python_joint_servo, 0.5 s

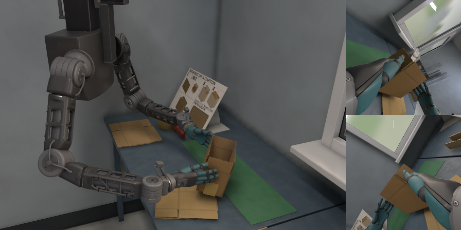R joints -5 30 1 91 115 -54 9, 497 -234 965, -1 100 0, 98 1 -19, 31, tips 55 104 75, 27 143 97, 4 156 99, -18 145 97. L joints 8 13 -32 92 90 -28 23, 501 -76 964, -9 -100 1, -98 9 18, 29, tips 55 -104 75, 26 -141 101, 4 -154 101, -17 -145 98. Torso joints 428. Base. Camera 632 -1304 1652, -17 90 -41, 98 19 1
right.servo_j([-0.091, 0.525, 0.022, 1.590, 2.004, -0.949, 0.152])
right.gripper.move(0.031)
right.move_thumb(0.055, 0.104, 0.075)
right.move_index(0.027, 0.143, 0.097)
right.move_middle(0.004, 0.156, 0.099)
right.move_ring(-0.018, 0.145, 0.097)
left.servo_j([0.141, 0.229, -0.563, 1.598, 1.569, -0.492, 0.405])
left.gripper.move(0.029)
left.move_thumb(0.055, -0.104, 0.075)
left.move_index(0.026, -0.141, 0.101)
left.move_middle(0.004, -0.154, 0.101)
left.move_ring(-0.017, -0.145, 0.098)
torso.move(0.428)
base.move(0.000, 0.000, 0.000)

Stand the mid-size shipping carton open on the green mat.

right.servo_j([0.269, 0.415, -0.014, 1.094, 2.043, -1.129, -0.161])
right.gripper.move(0.015)
right.move_thumb(0.056, 0.104, 0.074)
right.move_index(0.027, 0.142, 0.098)
right.move_middle(0.004, 0.142, 0.113)
right.move_ring(-0.017, 0.145, 0.096)
left.servo_j([0.332, -0.033, -0.464, 1.137, 1.858, -0.549, -0.174])
left.gripper.move(0.014)
left.move_index(0.026, -0.143, 0.097)
left.move_middle(0.005, -0.141, 0.113)
